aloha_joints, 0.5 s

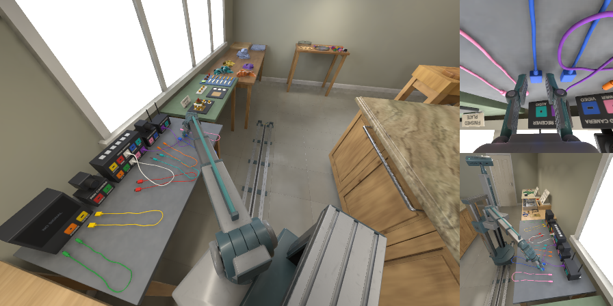R joints 29 84 185 185 18 -60 -39, 889 -386 27, 50 4 -86, -8 100 0, 31. Torso joints 655. Base. Camera 7 109 805, 45 -52 -73, -76 -65 0
[0.499, 1.472, 0.185, 0.185, 0.321, -1.041, -0.677, 0.32, 0.655, 0.000, 0.000, 0.000]

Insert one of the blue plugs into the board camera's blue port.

[0.496, 1.465, 0.186, 0.186, 0.321, -1.033, -0.677, 0.00, 0.655, 0.000, 0.000, 0.000]
